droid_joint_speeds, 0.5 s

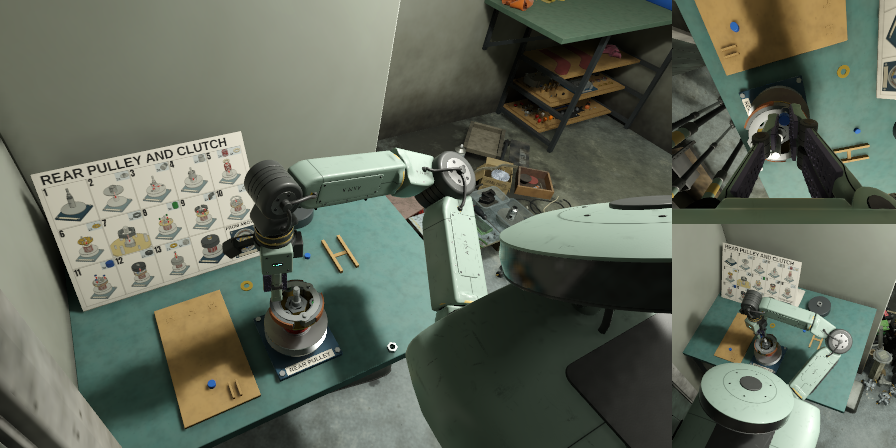R joints 32 109 -63 119 -60 102 21, 530 200 1010, 0 1 -100, 96 -27 0, 13. Torso joints 611. Base. Camera 51 379 1699, 60 -37 -71, -46 -88 7

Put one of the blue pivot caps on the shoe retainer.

[-0.01, -0.01, -0.03, 0.01, -0.01, -0.01, 0.00, 1.00, 0.000, 0.000, 0.000, 0.000]
